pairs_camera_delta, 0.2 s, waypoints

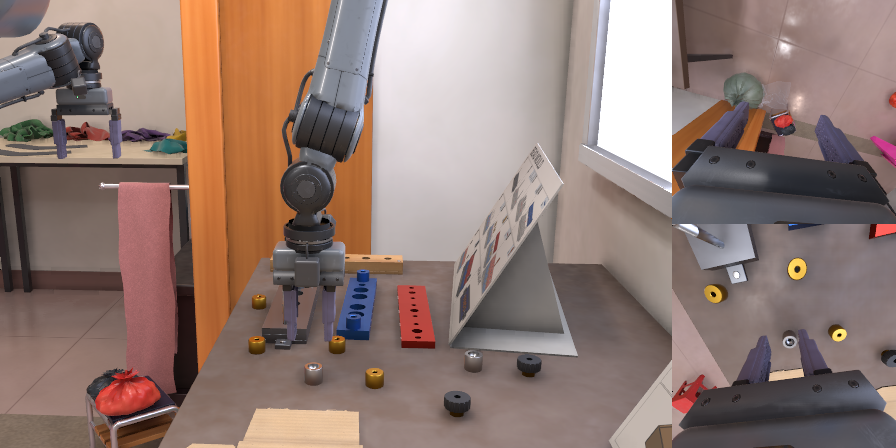R -36 148 1016, 0 97 25, 100 1 -5, 40. L -482 -141 1415, 0 97 25, -100 1 -5, 94. Base. Camera 466, 0 -97 -25

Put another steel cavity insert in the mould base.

R: position x=+5 y=+22 z=-16 rotation rx=+0.0 ry=+0.0 rz=-0.1 | L: position x=+0 y=+0 z=+0 | base forward=+0 left=+0 turn_left=+0.0
